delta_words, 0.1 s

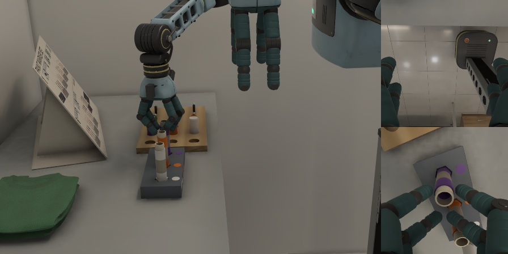R -90 453 1152, 2 100 -1, 94 -2 -34, 26, tips 19 -21 131, 19 21 131, -19 10 128, -19 -11 128. L 80 183 685, 0 100 0, 2 0 100, 112, tips 19 66 131, 19 -66 131, -19 -66 131, -19 66 131. Base. Camera 560, -2 37 93, 100 4 0

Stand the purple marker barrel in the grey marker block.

R open 8t500497501i500504499m500512503r500488503 L right 0 tipaway 0 B500500500
